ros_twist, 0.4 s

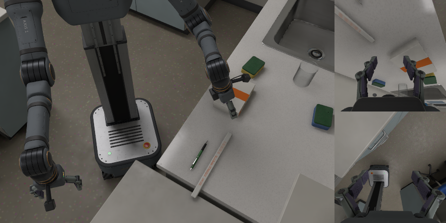R 641 -216 105, 0 0 -100, 0 -100 0, 106. L 450 419 86, 7 31 -95, -99 -6 -10, 70. Camera 1051 37 1079, -54 12 -83, 23 97 0

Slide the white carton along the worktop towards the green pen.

right_twist: {linear: {x: -0.001, y: 0.001, z: 0.000}, angular: {x: 0.00, y: 0.00, z: 0.00}}
right_gripper: {position: 0.106}
left_twist: {linear: {x: -0.135, y: 0.086, z: 0.012}, angular: {x: 0.40, y: 0.12, z: -0.56}}
left_gripper: {position: 0.070}
